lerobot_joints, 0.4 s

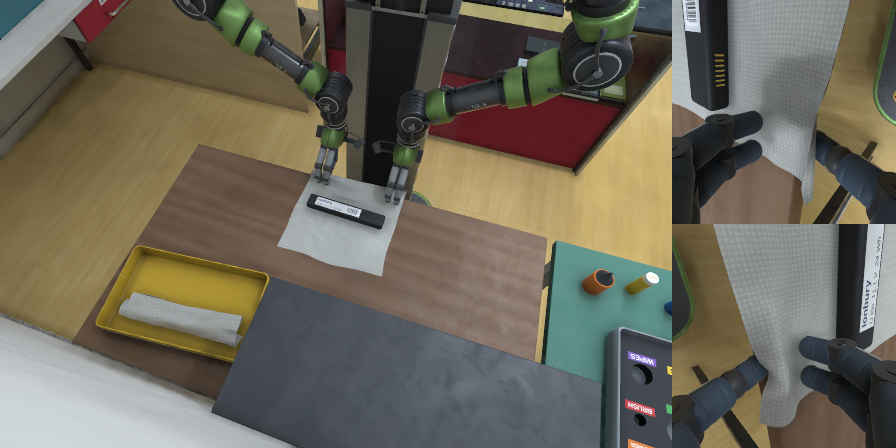R joints -88 -31 90 1 -59 90, 170 -113 9, 63 -3 -78, 78 -4 63, 22, tips 0 -20 144, 12 19 145, -12 19 145. L joints -85 -28 89 1 -61 82, 177 79 10, 63 -3 -78, -78 4 -63, 29, tips 0 24 145, 12 -23 146, -12 -23 146. Torso joints 833. Base. Camera 763 120 902, -45 -16 -88, -29 96 -2
{"right_j1.pos": -88.0, "right_j2.pos": -31.2, "right_j3.pos": 90.5, "right_j4.pos": 1.1, "right_j5.pos": -59.2, "right_j6.pos": 90.1, "right_grip.pos": 17, "right_thumb_x.pos": 0.0, "right_thumb_y.pos": -19.9, "right_thumb_z.pos": 143.9, "right_index_x.pos": 11.5, "right_index_y.pos": 18.9, "right_index_z.pos": 145.4, "right_middle_x.pos": -11.5, "right_middle_y.pos": 18.7, "right_middle_z.pos": 145.0, "left_j1.pos": -85.0, "left_j2.pos": -28.1, "left_j3.pos": 89.3, "left_j4.pos": 1.4, "left_j5.pos": -61.5, "left_j6.pos": 81.6, "left_grip.pos": 23, "left_thumb_x.pos": 0.0, "left_thumb_y.pos": 23.5, "left_thumb_z.pos": 145.1, "left_index_x.pos": 11.5, "left_index_y.pos": -23.2, "left_index_z.pos": 146.4, "left_middle_x.pos": -11.5, "left_middle_y.pos": -22.6, "left_middle_z.pos": 146.5, "t1.pos": 832.8, "forward.pos": 0.0, "left.pos": 0.0, "turn_left.pos": 0.0}

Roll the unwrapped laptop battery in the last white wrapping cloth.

{"right_j1.pos": -89.9, "right_j2.pos": -31.9, "right_j3.pos": 92.2, "right_j4.pos": 1.1, "right_j5.pos": -60.3, "right_j6.pos": 91.5, "right_grip.pos": 13, "right_thumb_x.pos": 0.0, "right_thumb_y.pos": -16.5, "right_thumb_z.pos": 144.2, "right_index_x.pos": 11.5, "right_index_y.pos": 17.8, "right_index_z.pos": 145.4, "right_middle_x.pos": -11.5, "right_middle_y.pos": 16.9, "right_middle_z.pos": 145.3, "left_j1.pos": -86.9, "left_j2.pos": -28.7, "left_j3.pos": 91.0, "left_j4.pos": 1.3, "left_j5.pos": -62.5, "left_j6.pos": 83.5, "left_grip.pos": 19, "left_thumb_x.pos": 0.0, "left_thumb_y.pos": 21.8, "left_thumb_z.pos": 145.4, "left_index_x.pos": 11.5, "left_index_y.pos": -18.0, "left_index_z.pos": 146.8, "left_middle_x.pos": -11.5, "left_middle_y.pos": -17.4, "left_middle_z.pos": 146.9, "t1.pos": 832.8, "forward.pos": 0.1, "left.pos": 0.0, "turn_left.pos": 0.0}
